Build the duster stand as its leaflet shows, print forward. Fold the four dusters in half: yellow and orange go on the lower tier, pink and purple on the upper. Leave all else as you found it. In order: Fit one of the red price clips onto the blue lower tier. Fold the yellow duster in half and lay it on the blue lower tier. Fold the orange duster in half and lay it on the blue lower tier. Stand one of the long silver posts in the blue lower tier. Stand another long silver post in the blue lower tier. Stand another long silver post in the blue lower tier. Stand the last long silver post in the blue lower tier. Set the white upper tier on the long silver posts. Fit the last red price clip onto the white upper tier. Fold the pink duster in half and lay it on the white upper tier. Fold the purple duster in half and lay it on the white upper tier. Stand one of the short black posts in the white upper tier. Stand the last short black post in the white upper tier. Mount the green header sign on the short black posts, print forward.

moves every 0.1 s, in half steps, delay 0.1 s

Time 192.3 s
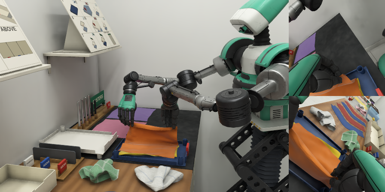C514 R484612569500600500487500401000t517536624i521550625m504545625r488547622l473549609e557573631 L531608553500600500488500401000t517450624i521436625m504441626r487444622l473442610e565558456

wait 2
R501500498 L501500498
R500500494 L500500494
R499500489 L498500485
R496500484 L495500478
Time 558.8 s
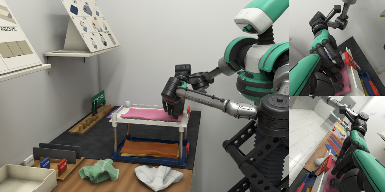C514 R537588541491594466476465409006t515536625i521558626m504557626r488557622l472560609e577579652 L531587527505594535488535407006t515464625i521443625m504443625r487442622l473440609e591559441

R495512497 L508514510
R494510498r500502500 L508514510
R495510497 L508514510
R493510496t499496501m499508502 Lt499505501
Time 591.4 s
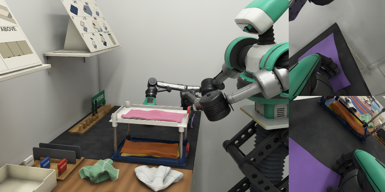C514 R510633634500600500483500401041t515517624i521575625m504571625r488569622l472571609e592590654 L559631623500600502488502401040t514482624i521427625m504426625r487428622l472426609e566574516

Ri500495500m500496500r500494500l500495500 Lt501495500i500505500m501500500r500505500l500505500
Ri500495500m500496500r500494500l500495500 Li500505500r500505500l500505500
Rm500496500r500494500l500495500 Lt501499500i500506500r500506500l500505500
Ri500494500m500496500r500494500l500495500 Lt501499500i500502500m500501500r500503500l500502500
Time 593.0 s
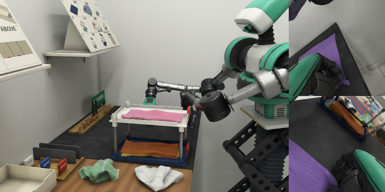C514 R510633633500600500483500401030t515517624i521572625m504551625r488547621l472549609e592590654 L559632623500600502488502401000t515445615i524450622m504446622r487445622l472443609e566575516

Rt502530493i500488497m500494496l500509500 Lt505484490i497516492m501507498
Rt504544484i500480494m501490494r500507500l500507500 Lt501514509i500498502m501500503r500505500l501504500
Rt504539482i499475492m501489494r500500501l500501500 Lm501500503r500506500l501505500
Rt502524488m501490496r500496500l500497500 Lt501512507i499499502m500501502
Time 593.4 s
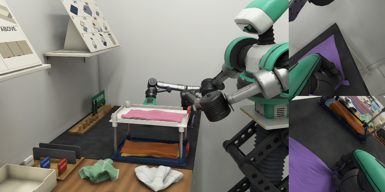C514 R510633634500600500483500401000t518547617i521563623m504546623r488556621l472557609e592590654 L560632623500600502488502401000t514447618i522449624m504446623r487450622l472447609e566575516

Rt501516492i499483495m501490496r500496500 Lt501508506i499502501m500503502
Rt501517491i500481494r500496500l501497500 Li499504500m500498501
R498502501500500500500t501518490i500479493r500496500l501496500 L498502501500500500500t502506504i499505499
Rt501519489 Lt502502500i499507497m501503499
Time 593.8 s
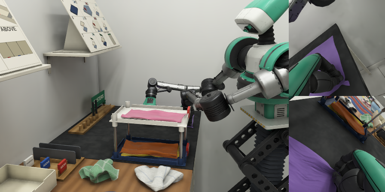C514 R510633634500600500483500401000t519550617i521563624m504541622r488551622l472553609e592590654 L560631623500600502488502401000t513447622i522447626m503446625r487453622l473451609e566575516

Ri499479492r500497500l500497500 Lt504486493i498518493m501510497
Rt501520489i498478492l500498500 Lt506472484i496526488m502514495
Lt506468480i494525487m502515493
Rt501520488 Li493519490
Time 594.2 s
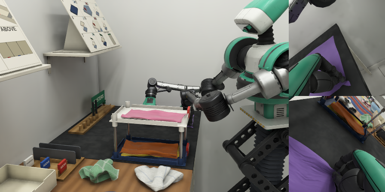C514 R510633634500600500483500401000t519550618i520562625m504540622r488548622l472550609e592590654 L559631623500600503488503401000t515445621i524453625m505448626r487453622l473451609e566575516

Rt502521487i500477490 Li495521489
Lm503511494
Li496522488
hold
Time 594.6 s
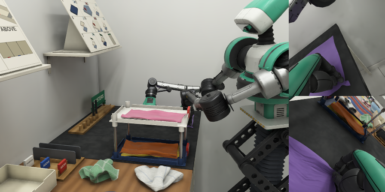C514 R510633634500600500483500401000t519550618i521562625m504540622r488547622l472549609e592590654 L560631623500600503488503401000t512442620i522454624m502450625r487453622l473451609e566575516

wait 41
Rt501518490i499478492m501496498 L497496497498500499500t508476484i497519489
Rt500514493i499481493m501497499 L497488497496500499500t507479487i497517491m503510495r500499500
Rt500511495i500483494m501498499 L497484497t506489493i498510495m503505496r500496500l499497500
Rt500509495i500484494m501499499 L498486499t504504501i499502499m502503498l500496500
Rt499508497i500485495m500499499 L498492499t503521504i500488502m502493500r500490500l500491500
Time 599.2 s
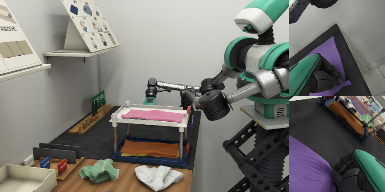C514 R510633634500600500483500401000t519550618i520562625m504540622r488547622l472549609e592590654 L559629623500600501488501401000t512442620i521453624m502450625r487452622l473450609e565574516

Rt497507497 Lt502527505i501484501m501487501r500487500l500489500
Rt497506498i499486496 L500498500t502530505i501479502m501484501r500483500l501487500
Rm500499500 Lt501537506i502477504m499481502r500482500l500483500
Rt497505498i500487496m501500500 Lt500537507m500486502l500489500
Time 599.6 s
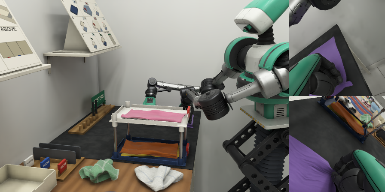C514 R510633634500600500483500401000t520549619i521562626m504541622r488547622l472549609e592590654 L559628622500600501488501401000t513445616i521453621m503444623r487438622l473438609e565573516

Li500484502m501490500r500492500l500489500
Lt500507500
Rm500499499
Ll500499500
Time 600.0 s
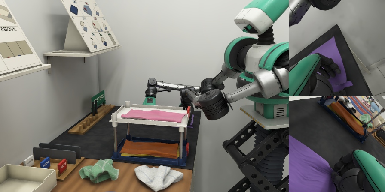C514 R510633634500600500483500401000t521549619i521562626m505542623r488547622l472549609e592590654 L559628622500600501488501401040t514481623i522426626m504426625r487425622l473423609e565573516

Lt501500501i499500499
Li499500499
Rt497505498
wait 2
L498502499
L497502497500502500500
L497506497500504500500
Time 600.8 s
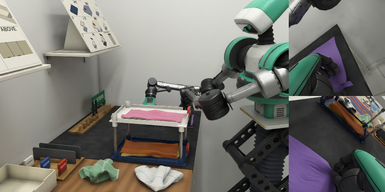C514 R510633634500600500483500401000t521549619i521562626m505542623r488547622l472549609e592590654 L559628622500600501488501401042t515482624i521425625m504425625r487424622l473422609e565573516

L497508497500506500500
L497510497500506500500
L499510498
L498514499500502500500
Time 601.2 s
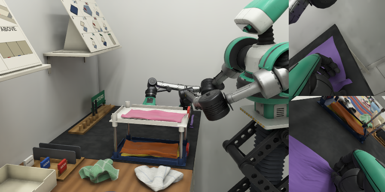C514 R510633634500600500483500401000t521549619i521562626m505542623r488547622l472549609e592590654 L558630622500600501484501401042t515482624i521425625m504425625r487424622l473422609e565574515

L500516500
L500514500
L500516500
Lt501499500
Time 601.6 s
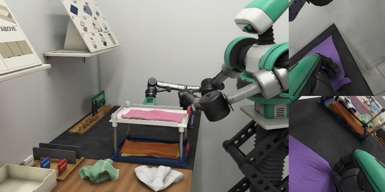C514 R510633634500600500483500401000t521549619i521562626m505542623r488547622l472549609e592590654 L558631622500600501483501401042t514482624i521426625m504425625r487424622l473422609e566575516

Lm500499500
Li500498500
Lt501498501m500498501
Lt501497501i500501501m500502501r500503500l500501500
Lt501495500i500503500m500504500r500506500l500504500
Lt501494500i500504500m500505500
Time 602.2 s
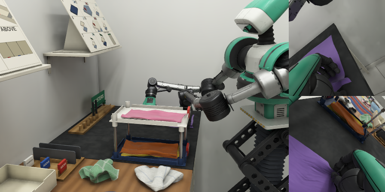C514 R510633634500600500483500401000t521549619i521562626m505542623r488547622l472549609e592590654 L558631622500600501483501401041t514483625i521426625m504426625r487426622l473423609e566574516

Li500505500m500505500r500506500l500504500
Lm500505500r500506500l500504500
Li500506500m500506500r500506500l500504500
Lt501492500i500507500r500506500l500504500
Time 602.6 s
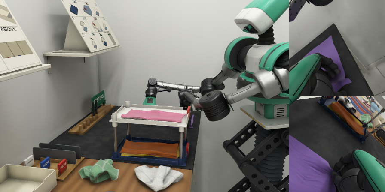C514 R510633634500600500483500401000t521549619i521562626m505542623r488547622l472549609e592590654 L558631622500600501483501401040t514483625i521428626m504429626r487434622l473428609e566574516

Li500502499m500506499r500506500l500505500
Lt501491499i500502499m500501499r500506500l500505500
Lt501490499r500506500l500505500
Lt500491499i500501500r500506500l500506500
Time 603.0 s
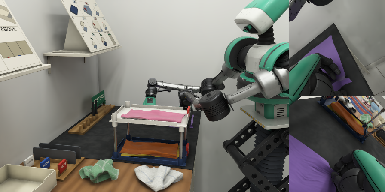C514 R510633634500600500483500401000t521549619i521562626m505542623r488547622l472549609e592590654 L558631622500600501484501401035t515482625i521429625m504433625r487441622l472434609e566574516

Li500501500r500506500l500506500
Lt500491499r500506500l500506500
Lr500506499l500506500
Lt500490499r500505499l500506500
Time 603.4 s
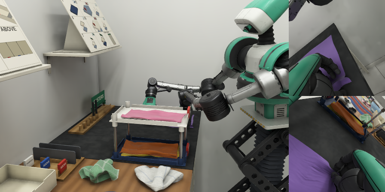C514 R510633634500600500483500401000t521549619i521562626m505542623r488547622l472549609e592590654 L558631622500600501484501401036t515481625i521429625m504432625r487449622l472441610e566574516

Li500501500l500506500
Ll500506500
Lt500489499l501505500
hold
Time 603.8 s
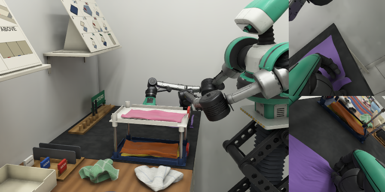C514 R510633634500600500483500401000t521549619i521562626m505542623r488547622l472549609e592590654 L558631621500600501484501401036t515481625i521429625m504432625r487453621l472449610e566574516

Lt500488499
Li500501500
Lt500487499
Lt500486499
hold
Lt500485499
Lt500484498
Lt500483498
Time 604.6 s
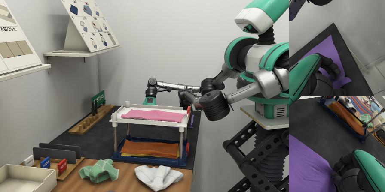C514 R510633634500600500483500401000t521549619i521562626m505542623r488547622l472549609e592590654 L558631621500600500484500401034t515479627i521429626m504432625r487453621l473451610e566574516

Lt500482498
hold
Lt500481498
Lt500479497
Lt500478497
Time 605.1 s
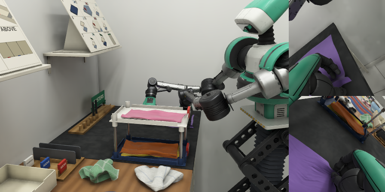C514 R510633634500600500483500401000t521549619i521561626m505542623r488547622l472549609e592590654 L558631621500600499484499401032t515478627i521429626m504432625r487453621l473451610e566574516

Lt500477497
Lt500476497
Lt501476495i500503499m500501500r500489501l499493500
Lt502462490i500512498m500506499r500485500l500485500
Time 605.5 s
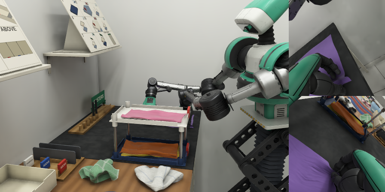C514 R510633634500600500483500401000t521549619i521561626m505542623r488547622l472549609e592590654 L558631621500600499484499401030t515476628i521430626m504432625r487452621l473451610e566574516

Lt504446480i499519495m501510497r501488500
Lt507437470i499522493m501513496r501495500l500493499
Lt506457475i499516494r500501500
Lt506459475m500509497l500501500
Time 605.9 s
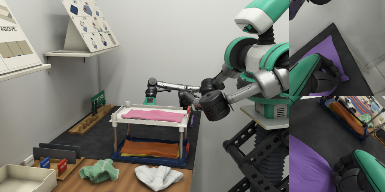C514 R510633634500600500483500401000t521549619i521562626m505542623r488547622l472549609e592590654 L558632621500600500484500401000t515452624i520439624m504438624r488439621l473438609e566574516

Li500518493
Ll500501500
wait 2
R501504502 L501512502t505464479i500515494m500507497
R501500502 L501508502t504468483i500513496m500506498
R499494502 L501502502t504471485i500512496m500505498
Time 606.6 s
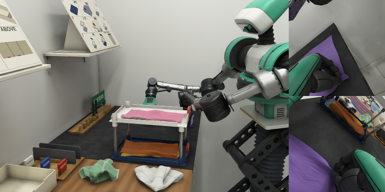C514 R510633634500600500483500401000t521549619i521562626m505542623r488547622l472549609e592590654 L558632621500600501484501401000t515452624i521439624m504439624r487441621l472439609e566575516

R499486502 L503494503t503473487i499510497m501505499
R500478500 L501482502t503475488m501504499
R502472501 L500472500t503477489i499510497
R501466498 L501466498t503479490
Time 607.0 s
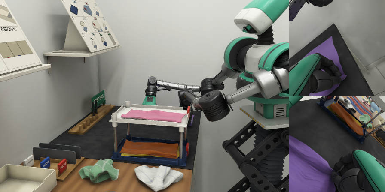C514 R510630634500600500483500401000t521549619i521562626m505542623r488547622l472549609e592589655 L558630622500600501483501401000t514450623i521438625m504438624r487441621l472439609e565574516

R499462498 L499464498i500510497
R497462497 L496460499t503480491
R497462495 L496460499
R495460495 L497458497i499509497e488476499
